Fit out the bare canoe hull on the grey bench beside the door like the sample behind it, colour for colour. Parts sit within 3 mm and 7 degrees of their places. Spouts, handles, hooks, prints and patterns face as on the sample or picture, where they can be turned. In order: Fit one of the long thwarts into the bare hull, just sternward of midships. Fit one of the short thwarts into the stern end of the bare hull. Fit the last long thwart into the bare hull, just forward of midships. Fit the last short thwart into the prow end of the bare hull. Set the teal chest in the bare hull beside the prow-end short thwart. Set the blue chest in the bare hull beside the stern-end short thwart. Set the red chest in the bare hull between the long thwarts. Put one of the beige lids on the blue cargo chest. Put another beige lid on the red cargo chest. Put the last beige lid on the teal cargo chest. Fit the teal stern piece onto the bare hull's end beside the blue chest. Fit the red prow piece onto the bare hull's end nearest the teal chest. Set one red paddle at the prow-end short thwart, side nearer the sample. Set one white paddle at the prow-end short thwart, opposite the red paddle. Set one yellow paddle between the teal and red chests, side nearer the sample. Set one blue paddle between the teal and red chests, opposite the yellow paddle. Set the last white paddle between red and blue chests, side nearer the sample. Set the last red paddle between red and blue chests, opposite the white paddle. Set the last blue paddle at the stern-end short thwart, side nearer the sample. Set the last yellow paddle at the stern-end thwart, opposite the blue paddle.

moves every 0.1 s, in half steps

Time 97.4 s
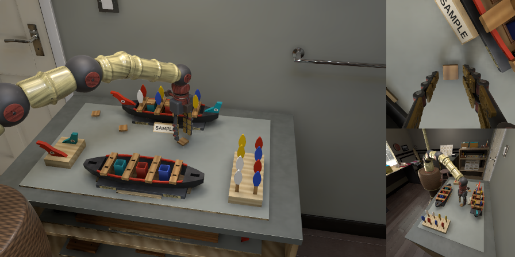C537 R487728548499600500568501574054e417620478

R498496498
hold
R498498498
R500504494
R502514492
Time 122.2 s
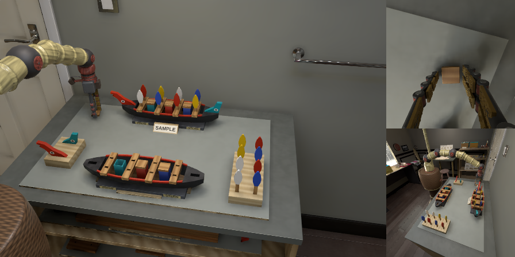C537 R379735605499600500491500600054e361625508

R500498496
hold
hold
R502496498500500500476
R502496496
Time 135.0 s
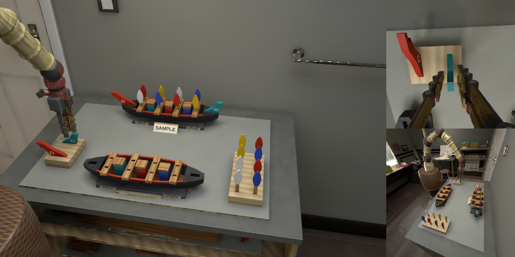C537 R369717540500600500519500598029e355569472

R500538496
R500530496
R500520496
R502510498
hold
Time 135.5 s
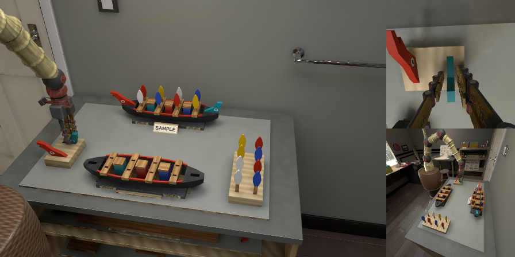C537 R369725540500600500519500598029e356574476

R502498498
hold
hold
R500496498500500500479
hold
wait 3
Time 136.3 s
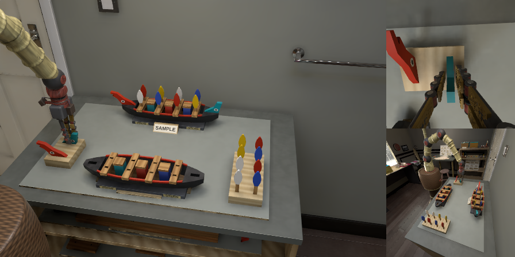C537 R369726540500600500519500598020e356574476

hold
hold
hold
R502492498
R502480498
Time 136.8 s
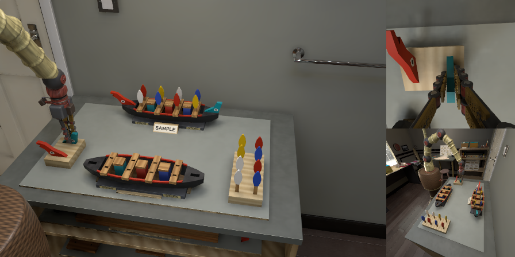C537 R369725540500600500519500598015e356574476

R502466498
R500456498
R500454498
R500454498
R502462498
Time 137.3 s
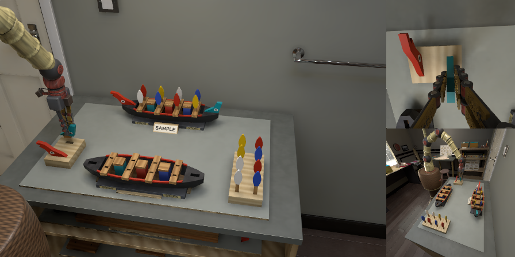C537 R369714540500600500519500598015e355568471

R502470498
R502480498
hold
hold
hold
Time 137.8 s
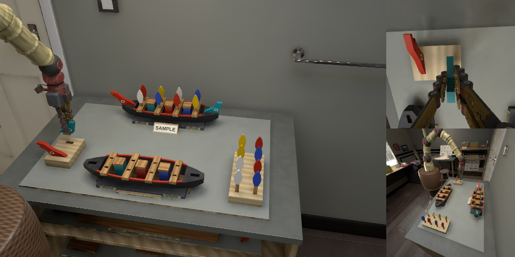C537 R369711540500600500519500598015e354566469

R510482494
R522466487
R547456476
R573456464
R587462457
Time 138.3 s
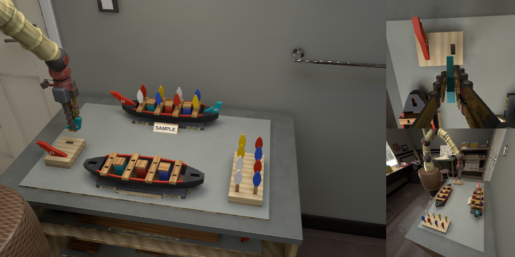C537 R380702534499600500519500598015e358561463

R593470457
R595476457
R595478455
R592482453
R592486453
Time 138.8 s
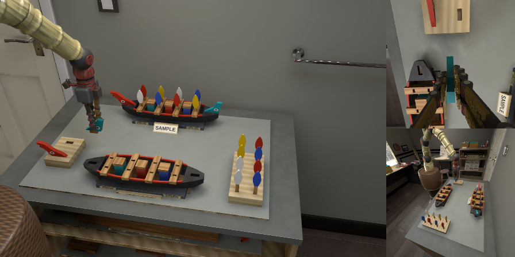C537 R403698524499600500519500598015e368558455

R595488455
R595490455
R593490455
R592492453
R592494453
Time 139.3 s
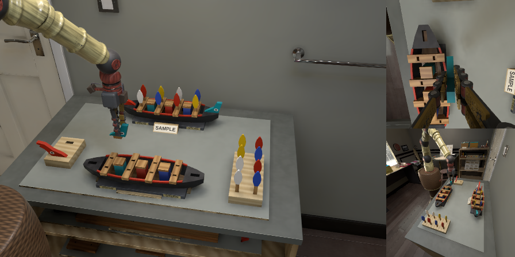C537 R432696511499600500519500598015e379559450

R593494455
R593496455
R593498455
R591500455
R591500455
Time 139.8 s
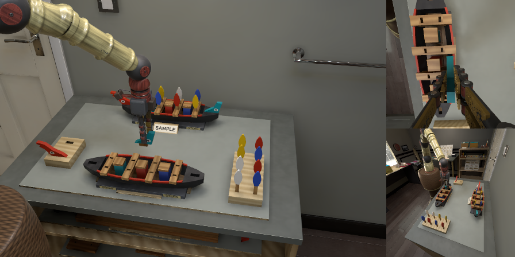C537 R458696500499600500519500598014e392563446

R591504455
R591506455
R591508455
R593510455
R591514455
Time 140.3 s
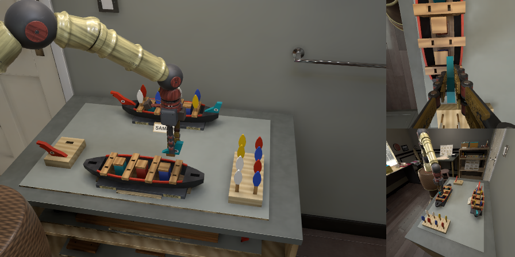C537 R483699488499600500519500598014e407571443

R589518457
R579522461
R567526466
R547532474
R527536483
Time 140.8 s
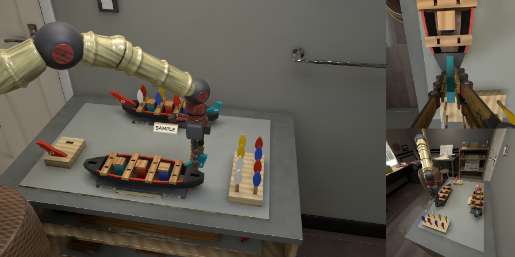C537 R502707479499600500519500598014e420582440

R510532492
R500522498
R496510500
R496502498
hold
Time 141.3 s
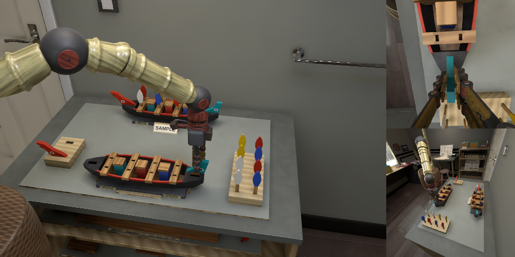C537 R503712479500600500519500598014e422586441

hold
hold
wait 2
R496494498
R494494498
hold
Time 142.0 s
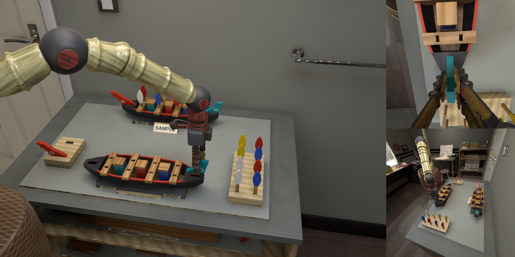C537 R503712479500600500519500598014e422586440

hold
hold
R498498500
R496500500
R496502498
R496504498
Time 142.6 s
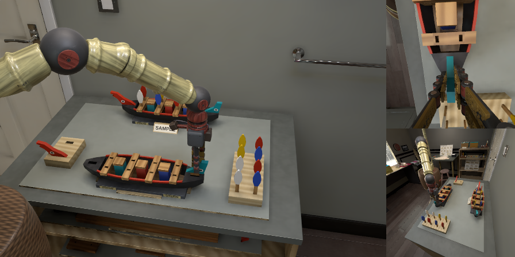C537 R502713479500600500519500598014e422586441

R496506498
R498506498
R498506498
R498508498
R498510498
